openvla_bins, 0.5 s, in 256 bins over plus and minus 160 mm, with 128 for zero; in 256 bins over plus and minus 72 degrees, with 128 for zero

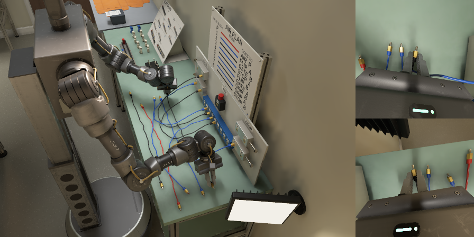R 146 279 1297, 18 91 39, -91 30 -29, 12. L -62 -155 1730, -3 36 93, 100 -7 6, 12. Base. Camera 1177, 0 -70 -71

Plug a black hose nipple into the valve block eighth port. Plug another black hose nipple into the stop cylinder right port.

61 110 87 128 97 97 0 67 117 80 127 160 151 0 128 128 128
